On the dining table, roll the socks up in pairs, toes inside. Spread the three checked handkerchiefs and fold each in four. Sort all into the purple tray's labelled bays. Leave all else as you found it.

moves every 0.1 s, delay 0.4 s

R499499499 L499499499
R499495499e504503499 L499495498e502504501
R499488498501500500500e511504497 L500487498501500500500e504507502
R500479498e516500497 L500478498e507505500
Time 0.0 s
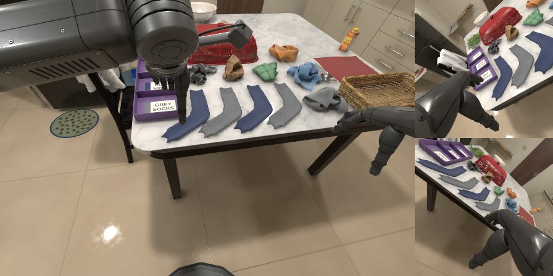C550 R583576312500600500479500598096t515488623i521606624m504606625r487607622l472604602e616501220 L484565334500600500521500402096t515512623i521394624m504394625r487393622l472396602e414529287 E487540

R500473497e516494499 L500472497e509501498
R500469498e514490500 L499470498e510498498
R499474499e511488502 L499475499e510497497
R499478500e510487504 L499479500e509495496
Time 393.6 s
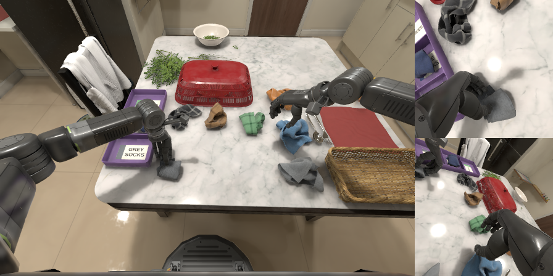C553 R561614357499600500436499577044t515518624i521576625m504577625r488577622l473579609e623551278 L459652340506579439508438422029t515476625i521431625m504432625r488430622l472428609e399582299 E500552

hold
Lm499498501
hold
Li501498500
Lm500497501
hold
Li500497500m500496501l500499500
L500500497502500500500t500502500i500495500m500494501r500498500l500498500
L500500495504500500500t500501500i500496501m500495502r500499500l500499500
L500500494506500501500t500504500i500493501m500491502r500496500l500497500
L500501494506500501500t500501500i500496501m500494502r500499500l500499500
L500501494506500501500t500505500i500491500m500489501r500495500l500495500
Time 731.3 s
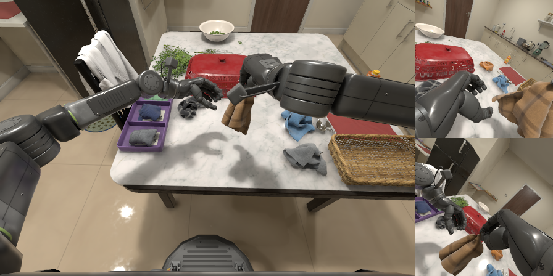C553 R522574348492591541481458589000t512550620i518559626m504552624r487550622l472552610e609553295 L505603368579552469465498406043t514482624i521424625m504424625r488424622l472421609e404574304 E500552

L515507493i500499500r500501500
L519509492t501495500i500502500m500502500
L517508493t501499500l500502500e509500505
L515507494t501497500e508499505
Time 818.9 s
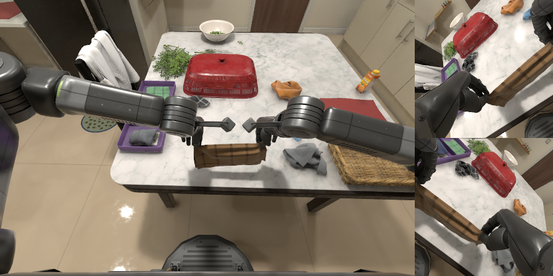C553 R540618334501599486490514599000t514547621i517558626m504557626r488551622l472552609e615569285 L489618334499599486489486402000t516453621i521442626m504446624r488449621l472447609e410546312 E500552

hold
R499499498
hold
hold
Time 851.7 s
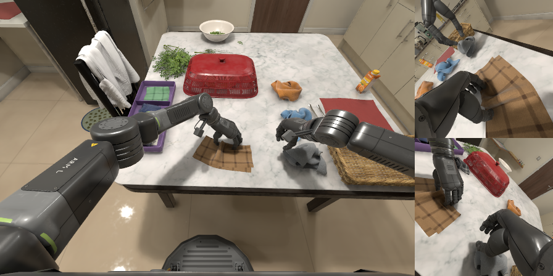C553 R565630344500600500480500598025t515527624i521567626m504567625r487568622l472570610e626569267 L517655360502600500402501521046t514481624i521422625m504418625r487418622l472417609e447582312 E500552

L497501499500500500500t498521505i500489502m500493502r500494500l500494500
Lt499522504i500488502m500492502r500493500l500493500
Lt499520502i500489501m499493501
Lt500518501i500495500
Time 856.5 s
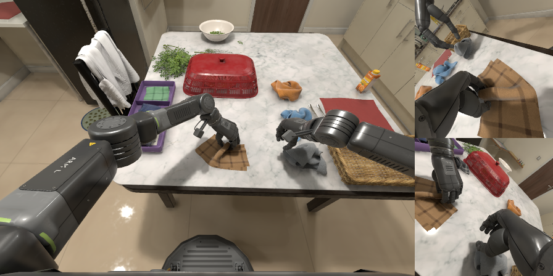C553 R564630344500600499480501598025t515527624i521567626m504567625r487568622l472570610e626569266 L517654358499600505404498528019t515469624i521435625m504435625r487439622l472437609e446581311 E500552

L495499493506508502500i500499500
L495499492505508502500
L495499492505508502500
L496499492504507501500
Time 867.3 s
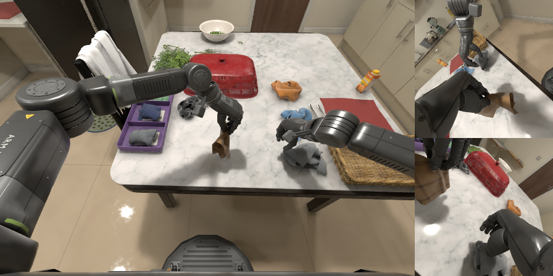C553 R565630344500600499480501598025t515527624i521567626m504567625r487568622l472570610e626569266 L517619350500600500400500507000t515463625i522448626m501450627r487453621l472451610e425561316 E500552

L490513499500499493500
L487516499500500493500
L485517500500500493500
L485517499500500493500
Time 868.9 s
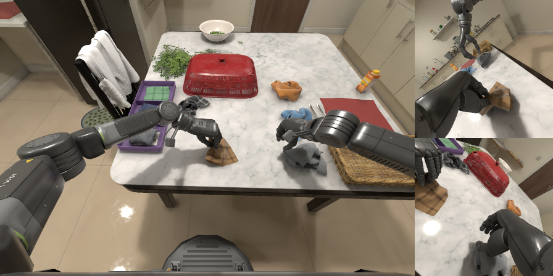C553 R565630344500600500480501598025t515527624i521567626m504567625r487568622l472570610e626569266 L504643350533595499406533504000t515463625i522448626m502451627r487453621l472451610e412586303 E500552

L485508499500500495500
L485507499500500496500
L485507499500500496500
L486506499500500497500
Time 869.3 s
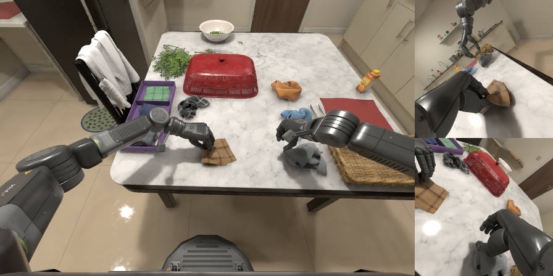C553 R565630344500600499480501598025t515527624i521567626m504567625r487568622l472570610e626569266 L498648350540591498409540504000t515463625i522448626m502451627r487453621l472451610e410592299 E500552

L491503499500500498500
hold
hold
hold
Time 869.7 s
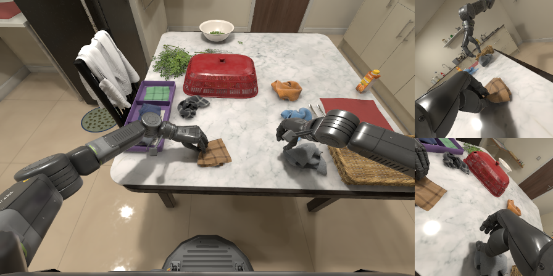C553 R565630344500600500480501598025t515527624i521567626m504567625r487568622l472570610e626569266 L492651350546589498411546504000t515463625i522448626m502451627r487453621l472451610e408596294 E500552

R487502498502501503500t500501500i500499500m500499500r500499500l500499500
R474505497504502505500t500502500i500498500m500498500r500498500l500498500
R467507496504503507500t500504499i500496499
R469507497504503507500t500502500i500498500m500498500r500497500l500497500
R470508497504503507500t500503499i500497499
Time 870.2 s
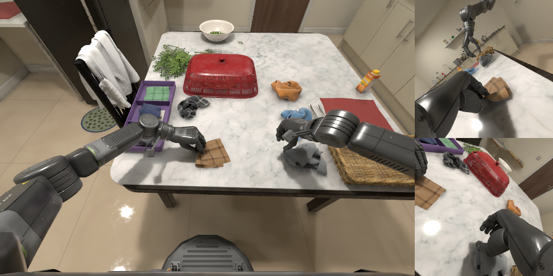C553 R565630344500600500481500598025t515527624i521567626m504567625r487568622l472570610e626570267 L491652350547588498412547504000t515463625i522448626m502451627r487453621l472451610e408597294 E500552

R471508498504503507500t500507498i500495499m500498499r500498500l500497500
R471508498504503507500t500499500i500499500m500499500
R472509498505503506500t500503500i500498500m500498500r500499500
R471510498505503505500t500497501i500501500
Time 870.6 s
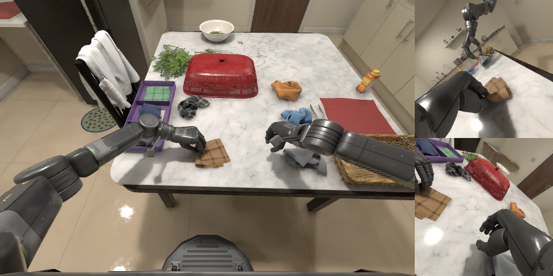C553 R553633344492600505484494599020t515530624i521564625m504565625r487565622l472567610e623575269 L491652350547588498412547504000t515463625i522448626m502451627r487453621l472451610e408597294 E500552

R471510499506503504500t500500501i500499500r500499500l500499500e484522506
R470511500506503503500t500506498i500496499m500498499
R470512501506503503500t500499500i500501500m500499500r500499500
R472513501506503504500t500503500i500499500m500498500
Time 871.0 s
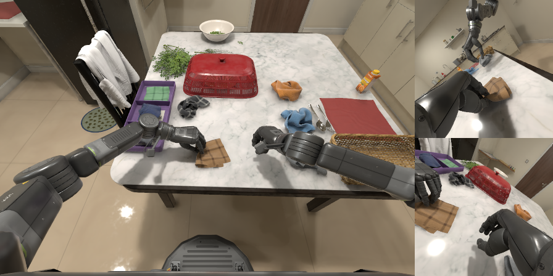C553 R540637343482598512490486598014t515533623i521561625m504563625r487563622l472565610e617586271 L491652350547588498412547504000t515463625i522448626m502451627r487453621l472451610e408597294 E500552

R475512502506503503500t500497502i500502501r500499500l500499500
R480512501506503503500t500501500i500499500m500499500
R485511500506503503500t501508498i500495499m500497499
R492511499t500499500i500501500m500500501
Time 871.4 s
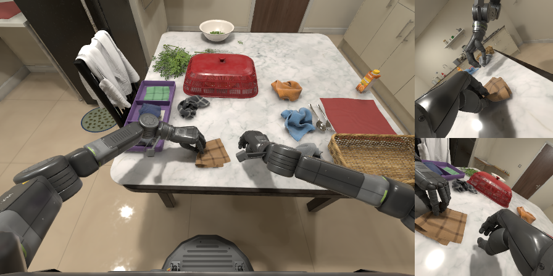C553 R527642344478595521495477597011t515534623i521560625m504561625r487562622l472564610e609596273 L491651350547588498412547504000t515463625i522448626m502451627r487453621l472451610e408597294 E500552

R495510499502500501500t500497501i500502501m500501501
R497509500i500503501
R497509499
R498509499
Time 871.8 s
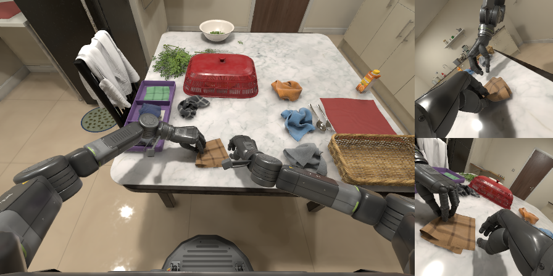C553 R521647345475593529500470596008t515536623i521558625m504560625r487561622l472563610e603603272 L491651350547588498412547504000t515463625i522448626m502451627r487453621l472451610e408597294 E500552

R499508499
R499504499
hold
hold
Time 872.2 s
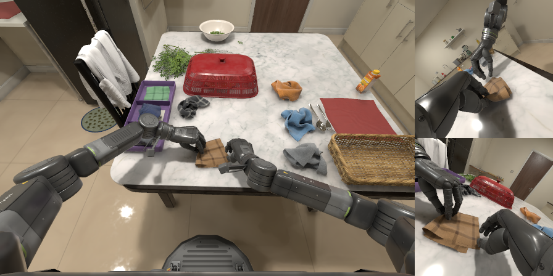C553 R519652345474592530500469595012t515533624i521560626m504560626r487561622l472563610e601606270 L491651350547588498412547504000t515463625i522448626m502451627r487453621l472451610e408597294 E500552

hold
R500500500
hold
R500500500500501500500
Rt499500500
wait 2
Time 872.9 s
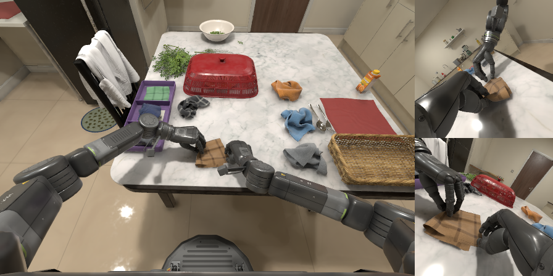C553 R518654345474592530500469595012t516533624i521560626m504560626r487561622l472563610e600607270 L491651350547588498412547504000t515463625i522448626m502451627r487453621l472451610e408597294 E500552

hold
R500500499500501500500
R499500499500502500500
R498500498500502500500
R498500498500502500500
R498500498500502500500t499498501
R498500497500502500500
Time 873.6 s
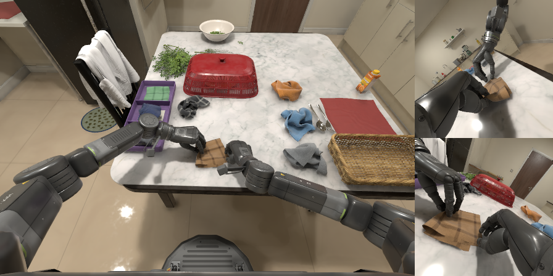C553 R518654346475592530502469595011t515534624i521560626m504560626r487561622l472563610e600607270 L491651350547588498412547504000t515463625i522448626m502451627r487453621l472451610e408597294 E500552

R497500496500502500500t500497501
R496500496500503500500
R496501495t500496501
R496501495500502500500
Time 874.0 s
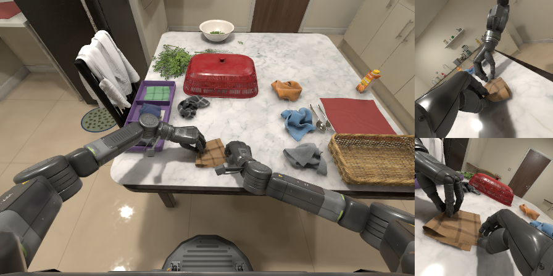C553 R518654345475592531504469595010t515535624i521560626m504560626r487561622l472563610e599608270 L491651350547588498412547504000t515463625i522448626m502451627r487453621l472451610e408597294 E500552

R496501495500502500500t500495501
R495500495500502500500
R495501494500502499500t500494501
R496501495500502500500
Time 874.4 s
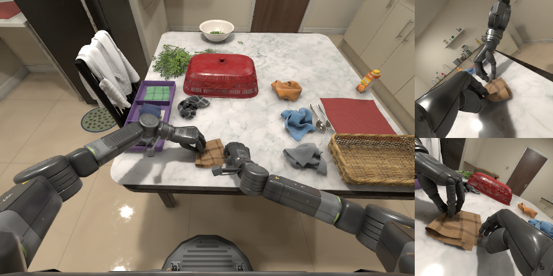C553 R516654344476592532508469595010t515535624i521560626m504560626r487561622l472563610e597610269 L491651350547588498412547504000t515463625i522448626m502451627r487453621l472451610e408597294 E500552

R498501496500501500500t500494501
hold
hold
hold
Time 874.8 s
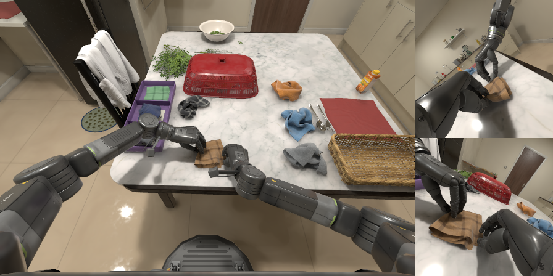C553 R515654342477592532510469595011t515535624i521560626m504560626r487561622l472563610e595612268 L491651350547588498412547504000t515463625i522448626m502451627r487453621l472451610e408597294 E500552

hold
Rt499494501
hold
L501499500t504469486i498516493m503509495r500498501l500499500
L501499500500500501500t502480493i499509496m503505496r500497500l500498500
L502499500t500497498i500497499m501495499r500490501l500493500
R500501499 L502499499500500502500t500499499i500495500m501495499r500496500l500493500
L503500499t500500499i500496499m501494498r500493500l500494500
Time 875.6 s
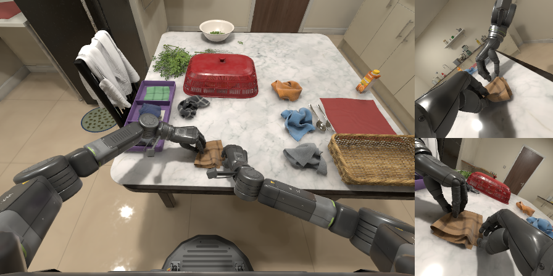C553 R514654342477592533511469594012t515533624i521560626m504560626r487561622l472563610e594612268 L491651350547588498412547504000t515463625i522448626m502451627r487453621l472451610e408597294 E500552

L502500500501500502500t500501500i500496500m501496499r500497500
L503500499t500505500i500495500m500494500r500493500l500494500
L503498499500500502500t500503500i500498500m500498501r500497500l500496500
L503498499500500502500t500507500i500495500m500495500r500493500l500493500
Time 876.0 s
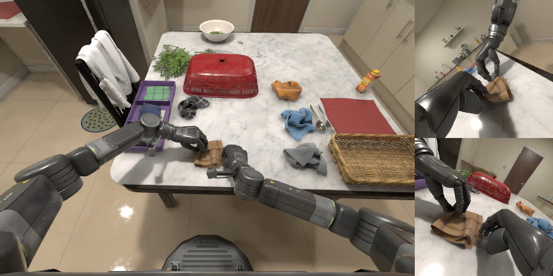C553 R514654342477592533511469594012t515533624i521560626m504560626r487561622l472563610e594612268 L492651350545589498411545504002t515462624i521444626m503445626r487446622l472444610e408596295 E500552

L503498500500500503500t500502500i500498500m500499500r500498500l501498500e499493504
L503498499t500506500i500494500m500494500r501494500l501494500
Rt498495501 L503498500500500502500t500501500i500499500m500498500r501499500l500499500
L503499499500500503500t500506500i500495500m500494500r500494500l500494500
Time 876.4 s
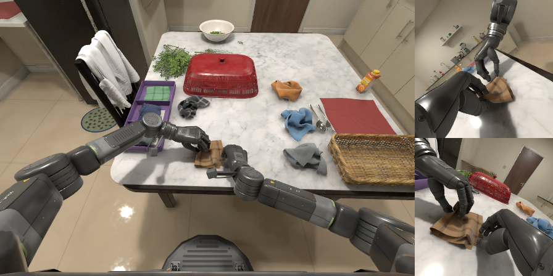C553 R514654342477592533511469594012t515533624i521560626m504560626r487561622l472563610e594612268 L493652350543590498410543504010t515466624i521440625m504440625r487440622l472438610e409596295 E500552

L503498499t500507500i500493500m500493500r500493500l500493500
hold
L501499500500500501500
hold
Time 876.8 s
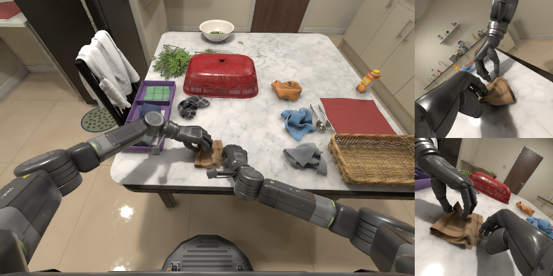C553 R514654342477592533511469594012t515533624i521560626m504560626r487561622l472563610e594612268 L494651350539592498408539504021t515471624i521435625m504435625r488435622l472433610e409594297 E500552

hold
hold
L501500498501500504500
L503501498501500509500
